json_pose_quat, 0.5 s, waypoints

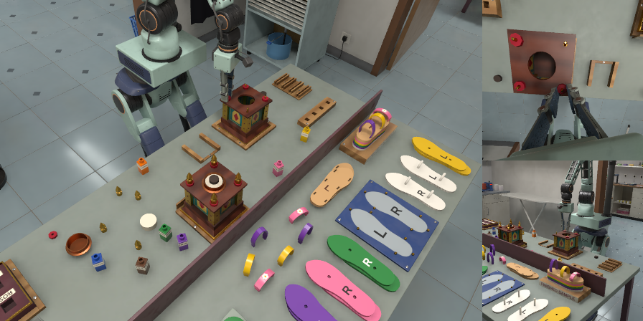R 336 36 941, 0 0 -100, 33 -94 0, 21. Base. Camera 1030 -713 1746, -41 52 -75, 73 68 6
{"arm": {"position": [0.336, 0.036, 0.941], "rotation": [0.000, -0.986, -0.168, -0.001], "gripper": 0.021}, "base": [0.000, 0.000, 0.000]}

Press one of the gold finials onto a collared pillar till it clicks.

{"arm": {"gripper": 0.034}}
